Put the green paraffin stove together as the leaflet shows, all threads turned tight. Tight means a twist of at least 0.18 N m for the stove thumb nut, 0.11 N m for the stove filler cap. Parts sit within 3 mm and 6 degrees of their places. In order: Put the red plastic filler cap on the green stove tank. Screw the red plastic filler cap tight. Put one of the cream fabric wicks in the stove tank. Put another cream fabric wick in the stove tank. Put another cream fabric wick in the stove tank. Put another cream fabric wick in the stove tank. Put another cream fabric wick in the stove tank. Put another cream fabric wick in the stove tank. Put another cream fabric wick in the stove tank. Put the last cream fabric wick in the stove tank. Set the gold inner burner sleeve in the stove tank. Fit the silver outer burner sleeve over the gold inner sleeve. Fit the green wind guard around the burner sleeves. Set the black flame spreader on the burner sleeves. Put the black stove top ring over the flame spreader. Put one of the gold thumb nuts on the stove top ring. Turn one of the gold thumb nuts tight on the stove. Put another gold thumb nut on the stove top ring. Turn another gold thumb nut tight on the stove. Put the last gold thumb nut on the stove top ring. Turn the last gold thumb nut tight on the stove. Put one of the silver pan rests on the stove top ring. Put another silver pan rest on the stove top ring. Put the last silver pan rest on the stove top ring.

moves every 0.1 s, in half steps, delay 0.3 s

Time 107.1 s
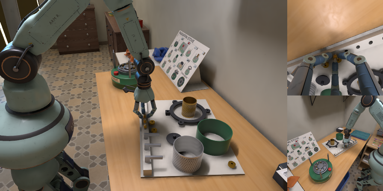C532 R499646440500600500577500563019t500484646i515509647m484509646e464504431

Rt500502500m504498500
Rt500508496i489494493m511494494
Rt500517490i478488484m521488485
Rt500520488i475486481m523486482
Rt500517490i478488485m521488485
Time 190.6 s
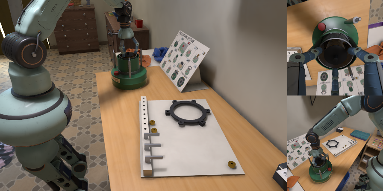C532 R475610551505600500547498588093t500445647i547527647m453527647e429501491

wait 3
R500496500
R500478500
R504458496
R518448479500506500500
R536454460500512500500
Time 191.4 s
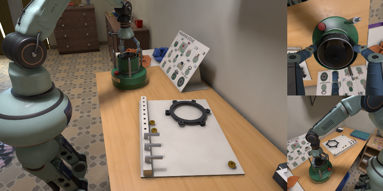C532 R475610551505600500547498588105t500439647i552530647m448530646e429501491

R555482442501518501500
R564516429500522503500
R569532427499522501500
R569534427500522500500
R569534425500522500500
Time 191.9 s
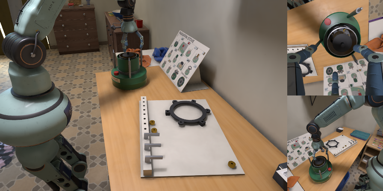C532 R484601541504600500556497583105t500439646i552530647m448530646e432497483

R567534423500522500500
R569534425500522500500
R569534425500522500500
R567532426500522500500
R567532426500522500500
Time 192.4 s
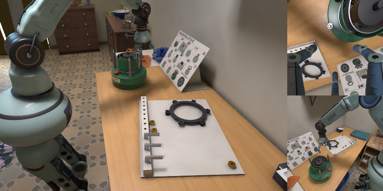C532 R503610520503600500572498569105t500439646i552530647m448530646e443501476

R569534425500522500500
R570534426500522500500
R569532427500522500500
R567532426500520500500
R567532426500520500500
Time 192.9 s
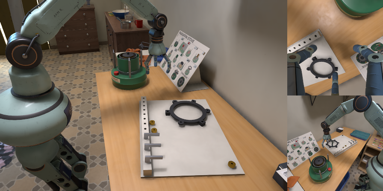C532 R521619499502600500585499552105t500439646i552530647m448530646e455510468

R567534426500522500500
R567534426500522500500
R567534426500522500500
R564530429500520500500
R559528434500520500500
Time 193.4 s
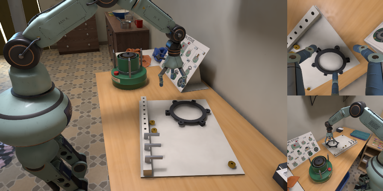C532 R540628478500600500594500534105t500439646i552530647m448530646e467524459

R545522452500514497500
R532516467500510497500
R517506483
R504502496
hold
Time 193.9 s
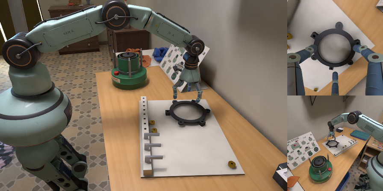C532 R554636461500600501598500518105t500439646i552530647m448530646e475540451

hold
R499522499
R496544496
R496566496
R500572500
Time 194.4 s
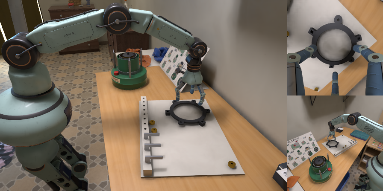C532 R556637460501600500599499516105t500439646i552530647m448530646e475541451

R499568501
R500548500
R500524500
hold
hold
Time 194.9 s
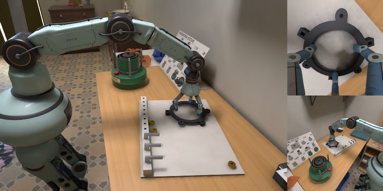C532 R555654459500600500599500516105t500439646i552530647m448530646e478552451

hold
Rt500490500i510505500m491505500
Rt500483500i516509499m484509500
Rt500486500i515508499
Rt500488500i514508498m486508499
Rt500485497i516510496m484509496
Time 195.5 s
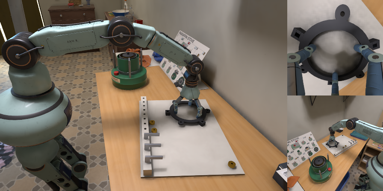C532 R555655459500600500599499516115t500433647i556532648m444533648e478552451

Rt500481495i519512494m482511494
Rt500480494i521513493m480512493
Rt500479493i523514491m478514491
Rt500478493i525516490m475515490
Rt500477492i527518488m473516488
Rt500477491i529519486m471518486
Rt500476491i531520484m469519485
Rt500474491i533521482m467520483
Rt500474491i535522480m465520481
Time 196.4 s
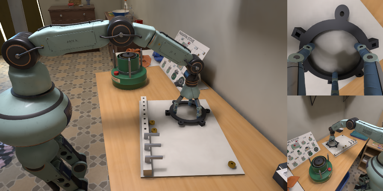C532 R555655459500600501599500516116t500433650i557532652m443533651e478552451

Rt500473491i537522478m464521479
Rt500472490i539523476m462522477
Ri540524474m460523475
Ri542525473m459524473
Rt500471490i542525473m458524473
R500504500500500500500t500470489i543525473m457524473
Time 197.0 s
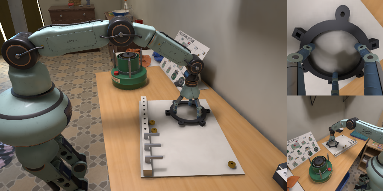C532 R555655459500600500599500516116t500434649i557533651m443534651e478552451

Ri543525472m457524473
Rt500469489i544525472m456524472
Rt500468488i545524471m456523471
Rt500467488m455523471
Ri546524470m454523470
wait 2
Ri546523470
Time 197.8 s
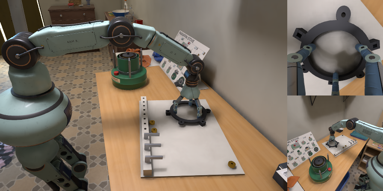C532 R555655459500600500599500516116t500435648i557535650m442535650e478553451

hold
Rm454522471
Rt500466488
Ri547523471
hold
Rt500466487i547523470
Ri547522469m453522470
hold
Ri546522468
Ri545521470
Ri544520471
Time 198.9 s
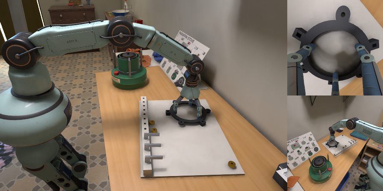C532 R555655459500600501599499516117t500435648i557534653m443534650e478552451

Rt500467488i542519472
Ri541518473m453522470
Ri539517474
Ri538515475
Ri536514476
Ri534514478
Rt500470489i535515481
Ri537517483m456526471
Rt500471490i540518482
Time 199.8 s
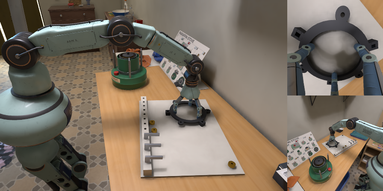C532 R555655460501600501599499516116t500432647i555531649m440530650e478552451

Rt500472490i542520481m457527471
Ri545522479m457528471
Rt500473491i546523477
Ri548524474m457528471
Rt500471491i548524473
Rt500471491i547524472
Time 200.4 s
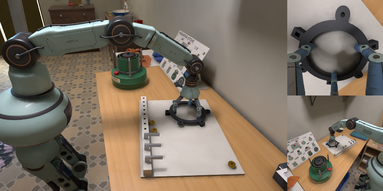C532 R555655459501600500599499516116t500433647i556531648m441532650e478552451

Rt500471491i546524471
hold
Rt500470490m454523471
hold
hold
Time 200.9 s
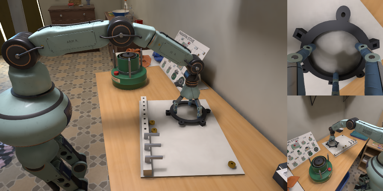C532 R555655459500600501599500516116t500436648i558533650m443535650e478553451

hold
Rt500469490m454522470
hold
Ri545524470m453521471
Rm453521471
R500492500
R500472500t500468489
R497442503
R492416509
R479408521500496500500
R466410537500492500500
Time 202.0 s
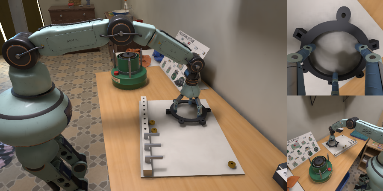C532 R555649460500600500599500516116t500435648i557533650m441534650e477548451

R454424553500488500500t500468489
R443440564499488501500
R436448571499486501500
R436454571500486500500
R434456573501486501500m454521470
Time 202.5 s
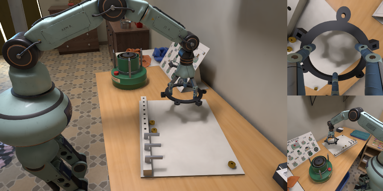C532 R545629471500600500597500524116t500435648i557533650m441534650e468526457

R433456574501486501500t500467488i547523470
R434456573501484501500
R436458571500484503500m454522470
R436458574499486501500i547525471
R437458573500486500500t500469489
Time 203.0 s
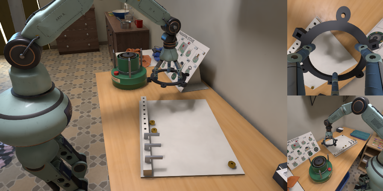C532 R527617491501600500593499537116t500434648i557532650m441533650e456510465

R434456573501486501500
R434456573501486501500
R436456571500486500500
R434456573500484500500m454524470
R436458571501484501500
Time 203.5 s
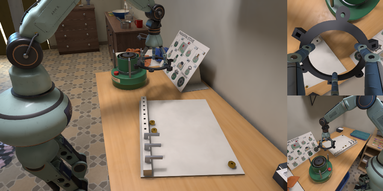C532 R512607510500600500588500548116t500434648i557532651m441533650e446502471

R436458571500486503500t500470489
R436456574501486501500m455524470
R436456574500486500500t500470490
R434462573500486500500t500470490
R434472573501484501500i545525469
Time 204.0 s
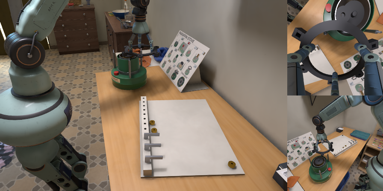C532 R493595532500600500579500561117t500435648i558532651m442534651e433496479

R441498566501486501500
R458538546500490500500m454522469
R476556527t500470491m454522470
R490552513501498501500t500471491i546525471m454522470
R497532503m454522470
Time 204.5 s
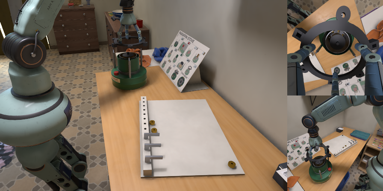C532 R477593550500600500571500571116t500435648i557533649m442534651e427497487

Rt500469490i546525471
hold
hold
Rt500469489
Rt500468489
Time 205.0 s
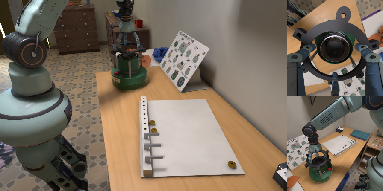C532 R475601552500600500570500571116t500435648i557533650m441534650e429499489

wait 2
R499510499500498500500
R497524497t500467488
R499526499501498501500
R499520499
R499516499
R500512500
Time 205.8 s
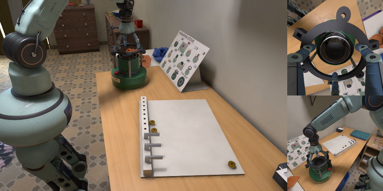C532 R475605551500600501570500572116t500435648i557533650m441534650e429501490

R500506500
Rt500466488
hold
Rt500466487
Rt500466487i546525471
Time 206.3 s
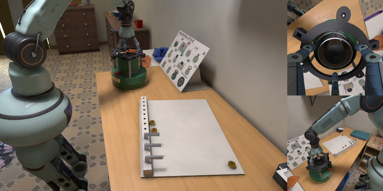C532 R475609551499600501569500572116t500435648i557533650m441534650e430502491

R500504500
R500514500m454522470
R500516500
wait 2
Rt500467488
hold
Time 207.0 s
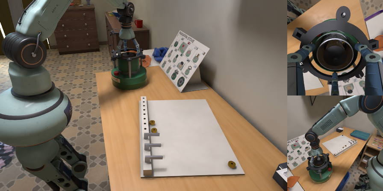C532 R475611552500600501569500572116t500434648i557533650m441533650e431503492

hold
Rt500477493i531517484m468516482
Rt500496498i505503495m494504494
Rt500499498i500500496m500501496
Rt500501499i497498498m505498498
Rt500503500m504499500
Rt500504500m505498500
Rt500504501i494497501m506497501
Rt500517500i476487499m523487499
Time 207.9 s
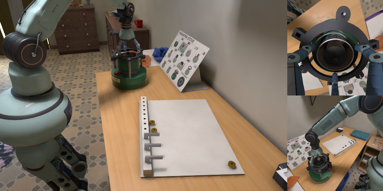C532 R475612551499600501569500572111t500435646i555531646m445532647e431503492

Rt500500501i497498500m503498500
Rt500497499i505503499m495503499
hold
hold
Ri503502500
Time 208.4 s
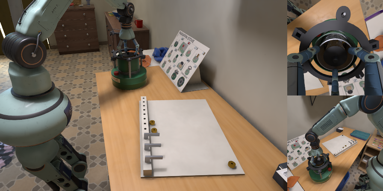C532 R475611551499600501569500572093t500442647i545526647m454527647e431503492

hold
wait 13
R501486499
R501470499
R500462500
R499466501
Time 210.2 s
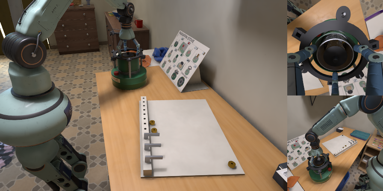C532 R475611551499600501569500572106t500439646i553530647m447530646e431502491

R500478500
hold
R500500500
hold
Rt500506500i497498500m504498500
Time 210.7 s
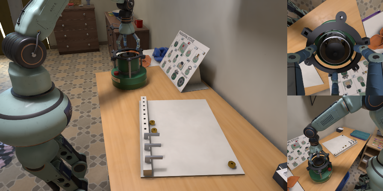C532 R475603551499600501569500572106t500439646i553531647m447530646e429500489

R500482497t500507500i496497500m505497500
R501460496i496497500m505497500
R507446476499498501500t500502500i495497500m505497500
R517444449497496503500i495498500m505497500
R526472425497496506500t500501500i495498500m505497500
R532508411497494509500t500502500i495498500m505497500
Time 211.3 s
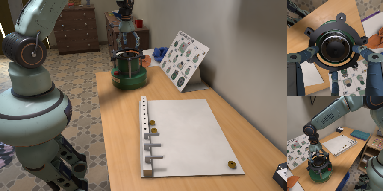C532 R475598550499600501569500572095t500446646i549528647m452528646e428497486

R535530405494492509500t500503500i496497500m505497500
R535538405494494509500t500504500i496497500m504497500
R533540404494494509500t500505500i496497500m504497500
R532538402496494507500t500505500i496498500m504498500
R532536405496494507500t500505500i496498500m504498500
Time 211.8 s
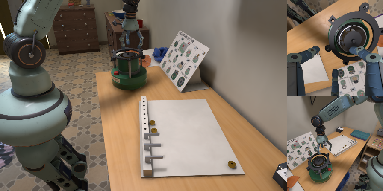C532 R483596528493600498565506576083t500448646i542525646m459524646e431493476

R535538405494492509500t500505500i496498500m504498500
R535540405493492507500t500505500i496498500m504498500
R533540404494494506500t500505500i496498500m504498500
R532538405496494507500t500505500i496498500m504498500
R533538404496494507500t500504500i496497500m504498500
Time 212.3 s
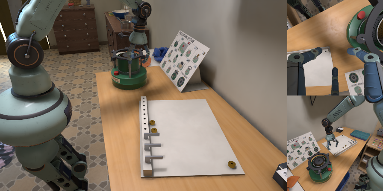C532 R491607501485599494559514580070t500455646i537521647m464520646e440495468

R535538405496494507500t500504500i496497500m504498500
R532538405494492506500t500504500i496497500m504498500
R532538405493492507500t500504500i496498500m504498500
R533538406494494509500t500504500i496498500m504498500
R535540402496494507500t500504500i496498500m504498500
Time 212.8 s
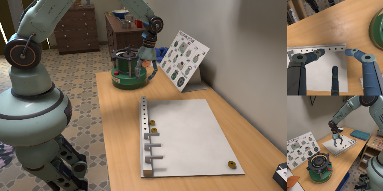C532 R499618474478597490553521582057t500462646i531518647m470518646e450501459

R533540404494494506500t500504500i496498500m504498500
R528548418494494506500t500504500i496498500m503498500
R522560438496494504500t500504500i496498500m503498500
R514560463t500504500i496498500m503498500
R506552483t500504500i496498500m503498500
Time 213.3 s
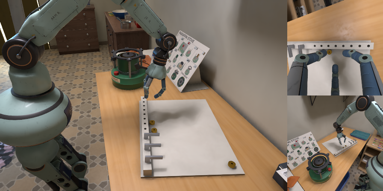C532 R508628448472595484546528584044t500468646i526515647m476515646e462512450

R500530497t500504500i496498500m503498500
R500510500500500500500t500504500i496497500m503498500
Rt500504500i496497500m504498500
Rt500504500i496497500m501499500
Rt500504500i495498500m499501500
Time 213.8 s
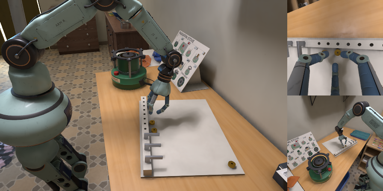C532 R510641441471594483544529585032t500475646i520512647m480512646e467520448

Rt500504500i495498500m498501500
Rt500504500i495498500
Rt500504500i495497500
Rt500504501i495497500
Rt500504500i495497499
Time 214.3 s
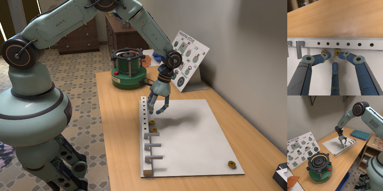C532 R510641441471594483544529585023t500481646i514508647m480511646e467520448

Rt500505500i495497499
Rt500505500i496497500
Rt500505500i496498500
Rt500505500i497498500
Rt500505500
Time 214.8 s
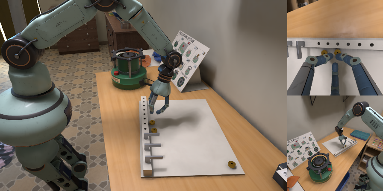C532 R510641441471594483544529585013t500487646i507504646m480512646e467520448

Rt500505500
Rt500504498i495496497m504498499
R500502500501500499500t500504499i498498499m504498500
R499506499506500497500
R497512497513502496500m503498500
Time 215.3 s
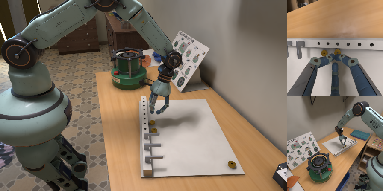C532 R510641441471594483544529585009t500492648i505504647m480512646e467520448

R499518496518502493500i499497499m503498500
R499528496520502491500m503498500
R499542496515502493500m503498501
R499548499510502496500m504498500
R500542500m504498500
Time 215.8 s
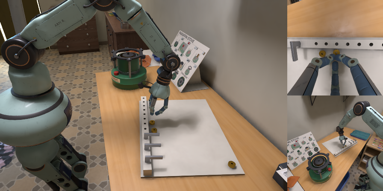C532 R509644440475597493546518587005t500493648i505505648m485509646e467519443

R507530499m505497500
R523514500m504497500
R533506501m504497500
R537504503m505497500
R530494501t500505498i495495497m505497498
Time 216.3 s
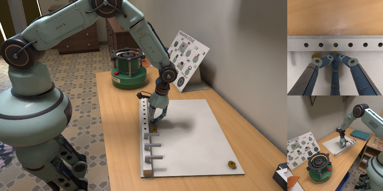C532 R510654440477597499547512587001t500493648i505505648m491506647e470526442

R514476500t500518490i480487485m519489486
R498464487t500525484i471482476m527484477
R483470461t500529479i467479468m532482470
R471488438t500529478i466478466m533481469
R470506434t500530477i465478464m534481467
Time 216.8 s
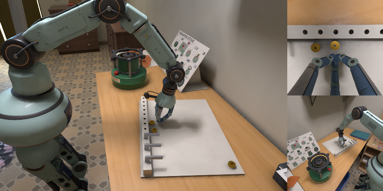C532 R517651440477597499547512587000t500495647i505504647m493504647e470526441

R477520449t500530476i465477462m534481465
R488530475t500526480i469480469m531483471
R503530494500500500500t500520486i475484478m524487480
R518516501t500514491i482488486m517491488
R530504501t500507495i490493493m509496494
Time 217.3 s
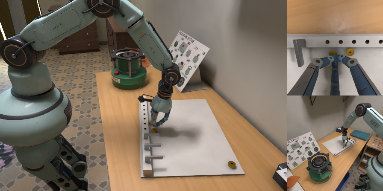C532 R511650427478597499547511587000t500496647i503505647m494503646e469523434

R533504501t500514491i482489487m517492488
R525496503t500525482i470482472m529484474
R514476503t500530477i465478463m534481466
R503462500t500530477
R500460500
